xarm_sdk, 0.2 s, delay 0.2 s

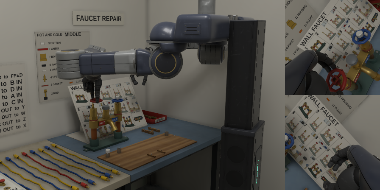R 491 -304 1091, 0 0 -100, 100 4 0, 30, tips 15 24 124, 24 69 125, 7 69 125, -10 40 66, -22 39 60. L 540 -7 1058, 0 0 -100, -75 66 0, 51, tips 15 -14 124, 24 -80 126, 6 -80 126, -10 -43 56, -22 -42 51. Base. Camera -394 1158 1380, 50 -84 -20, -86 -51 0
right.set_servo_cartesian([491.3, -303.7, 1091.3, 179.8, -0.2, 92.3])
right.set_gripper_position(263)
right.move_thumb(15.1, 24.4, 124.2)
right.move_index(23.8, 68.9, 124.9)
right.move_middle(6.7, 69.2, 125.1)
right.move_ring(-10.3, 40.0, 65.8)
right.move_little(-21.6, 39.2, 59.9)
left.set_servo_cartesian([540.1, -7.2, 1057.8, 179.8, 0.0, -131.5])
left.set_gripper_position(449)
left.move_thumb(14.8, -14.1, 124.4)
left.move_index(23.8, -79.7, 125.6)
left.move_middle(6.4, -79.8, 125.6)
left.move_ring(-10.0, -43.0, 55.9)
left.move_little(-21.9, -42.1, 50.8)
base.move(0.0, 0.0, 0.0)

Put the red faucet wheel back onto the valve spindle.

right.set_servo_cartesian([491.1, -303.8, 1091.4, 179.8, -0.2, 92.3])
right.move_thumb(15.0, 24.5, 124.3)
right.move_index(23.7, 68.4, 124.9)
right.move_ring(-10.4, 40.2, 65.4)
right.move_little(-21.1, 39.6, 59.2)
left.set_servo_cartesian([559.9, -7.8, 1056.5, 179.9, -0.1, -130.8])
left.set_gripper_position(316)
left.move_thumb(15.4, -23.2, 123.4)
left.move_index(23.8, -74.8, 124.5)
left.move_middle(6.2, -75.0, 124.3)
left.move_ring(-10.1, -43.2, 55.8)
left.move_little(-21.5, -42.1, 50.7)
base.move(0.1, 0.0, 0.0)
